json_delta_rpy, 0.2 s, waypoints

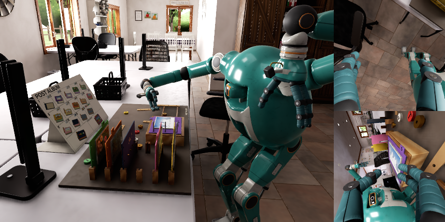R 462 -263 867, 4 97 -23, -9 -23 -97, 36, tips 0 -26 145, 12 27 147, -12 26 146. L 319 424 1053, 0 0 -100, 0 -100 0, 126, tips 0 75 145, 12 -74 147, -12 -74 147. Base. Camera 826 863 1275, -33 -87 -35, -94 35 1

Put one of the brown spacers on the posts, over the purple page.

{"right": {"position": {"x": -3.5, "y": -32.3, "z": 1.4}, "rotation": {"roll": -9.0, "pitch": 0.8, "yaw": -0.1}, "thumb": {"thumb_x": 0.0, "thumb_y": -0.1, "thumb_z": 0.0}, "index": {"index_x": 0.0, "index_y": -1.9, "index_z": -0.3}, "middle": {"middle_x": 0.0, "middle_y": -0.3, "middle_z": -0.1}}}
